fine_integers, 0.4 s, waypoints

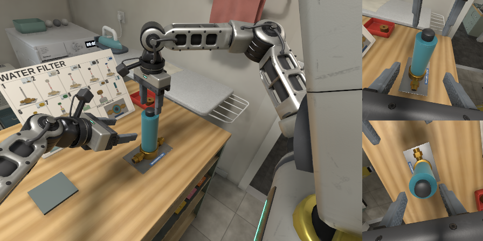R 489 -209 232, 0 0 -100, 98 -17 0, 60. L 498 -94 202, -6 -87 -50, -100 7 0, 80. Base. Camera 171 179 584, 36 -69 -63, -83 -54 13
48933,-20887,23165,-24047,-20174,-25,5969,49784,-9366,20201,15151,-16238,8799,8021,0,0,0

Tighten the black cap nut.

43107,-21122,26165,-21679,-22701,-41,5969,49721,-9404,20099,15094,-16299,8754,8021,-28,-7,-2
